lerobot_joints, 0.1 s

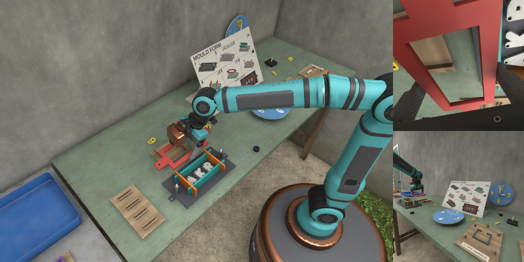R joints -35 -3 110 14 55 -63, 549 395 94, 15 35 -92, -99 1 -16, 95. Camera 16 838 910, 50 -48 -72, -68 -73 1
{"j1.pos": -34.9, "j2.pos": -3.1, "j3.pos": 109.7, "j4.pos": 14.2, "j5.pos": 54.7, "j6.pos": -62.7, "grip.pos": 86}

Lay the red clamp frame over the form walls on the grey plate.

{"j1.pos": -36.3, "j2.pos": -7.0, "j3.pos": 113.0, "j4.pos": 20.0, "j5.pos": 59.0, "j6.pos": -62.9, "grip.pos": 77}
